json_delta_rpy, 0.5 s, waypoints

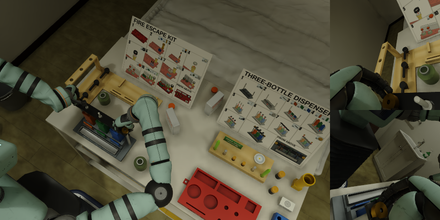R 506 -133 183, 0 -1 -100, -53 85 0, 24, tips 13 21 104, 20 56 106, 5 58 105. L 506 123 184, 0 0 -100, -75 -67 0, 25, tips 13 -19 104, 20 -57 106, 6 -57 105. Base. Camera 237 -497 1192, 38 25 -89, 54 -84 0

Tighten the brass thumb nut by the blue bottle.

{"right": {"position": {"x": -0.1, "y": -0.3, "z": 0.0}, "rotation": {"roll": 0.3, "pitch": -0.3, "yaw": -9.0}, "grip": 0.08, "thumb": {"thumb_x": 1.0, "thumb_y": 10.0, "thumb_z": -1.8}, "index": {"index_x": -0.5, "index_y": -7.9, "index_z": -1.5}, "middle": {"middle_x": 0.0, "middle_y": -5.2, "middle_z": -0.7}}, "left": {"position": {"x": 0.0, "y": -0.5, "z": -0.1}, "rotation": {"roll": 0.0, "pitch": 0.0, "yaw": -9.0}, "grip": 0.08, "thumb": {"thumb_x": 0.9, "thumb_y": -11.4, "thumb_z": -2.1}, "index": {"index_x": -0.6, "index_y": 8.6, "index_z": -1.5}, "middle": {"middle_x": -0.9, "middle_y": 7.7, "middle_z": -1.6}}, "base": {"forward": -0.1, "left": 0.7, "turn_left": 0.0}}
